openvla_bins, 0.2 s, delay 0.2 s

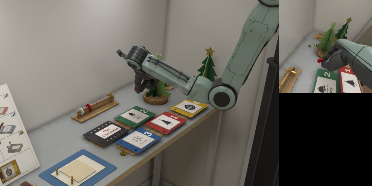R 6 -16 1755, -27 71 65, 73 -28 62, 0, tips 20 46 148, 22 64 150, 8 54 78, -13 50 69. Camera 862, 5 -90 -44

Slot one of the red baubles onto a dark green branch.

144 129 136 129 129 128 0 128 128 128 128 128 128 128 128 128 128 128 128
